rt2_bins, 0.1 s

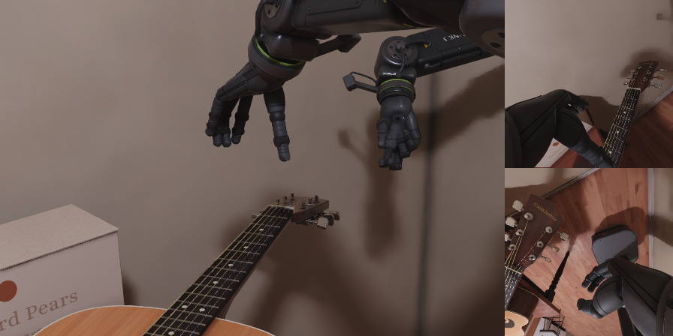R 430 102 910, -50 86 -14, -15 -24 -96, 18, tips 13 24 104, 20 54 105, 5 55 105, -9 33 55, -17 33 50. L 383 408 995, 0 0 -100, -100 0 0, 81, tips 13 10 103, 18 -89 104, 3 -90 105, -11 -90 102, -24 -88 86. Camera -219 906 1224, 74 -60 -31, -64 -77 -3

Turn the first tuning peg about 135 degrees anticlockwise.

0 126 133 122 138 153 115 188 128 128 128 128 128 128 128 128 128 128 128 128 128 128 128 128 128 128 128 128 128 0 128 128 128 128 128 128 128 128 128 128 128 128 128 128 128
